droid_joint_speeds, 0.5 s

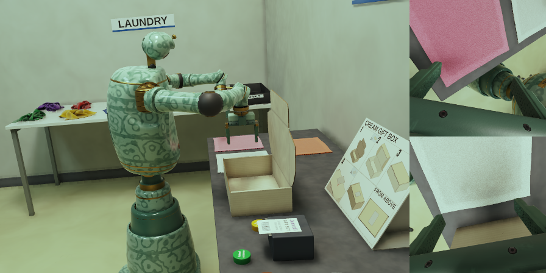R joints 97 44 -93 112 122 -106 12, 443 -185 130, -1 -1 -100, 100 -2 -1, 110. L joints 63 76 -56 118 136 -92 31, 388 276 153, -3 -50 -87, -56 -71 43, 110. Torso joints 337. Base. Camera 269 -1857 638, 1 96 -27, 100 -3 -8

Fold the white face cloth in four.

[-0.01, 0.00, 0.00, 0.00, -0.01, 0.00, 0.00, 0.00, 0.79, -0.77, -0.77, -0.12, -0.17, -0.28, -0.29, 0.00, 0.003, 0.000, 0.000, 0.000]
